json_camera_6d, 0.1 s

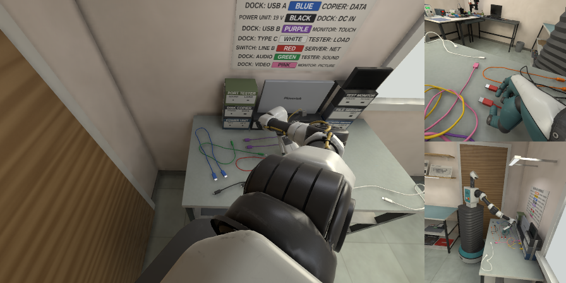R 407 62 816, 49 52 70, 7 78 -63, 11, tips 18 28 106, 17 66 108, 6 43 74, -10 40 66, -22 39 60. Base. Head -50 50. Camera 1493, 1 -63 -77
{"arm": {"position": [0.407, 0.062, 0.816], "rotation": [0.870, -0.357, -0.340, 0.073, 0.775, -0.627], "gripper": 0.011, "thumb": [0.018, 0.028, 0.106], "index": [0.017, 0.066, 0.108], "middle": [0.006, 0.043, 0.074], "ring": [-0.010, 0.040, 0.066], "little": [-0.022, 0.039, 0.060]}, "base": [0.000, 0.000, 0.000], "head": [-0.880, 0.876]}

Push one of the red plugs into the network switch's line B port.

{"arm": {"position": [0.421, 0.071, 0.827], "rotation": [0.871, -0.351, -0.344, 0.064, 0.776, -0.628], "gripper": 0.011, "thumb": [0.018, 0.028, 0.106], "index": [0.018, 0.066, 0.107], "middle": [0.006, 0.043, 0.074], "ring": [-0.010, 0.040, 0.067], "little": [-0.021, 0.039, 0.060]}, "base": [0.000, 0.000, 0.001], "head": [-0.878, 0.875]}
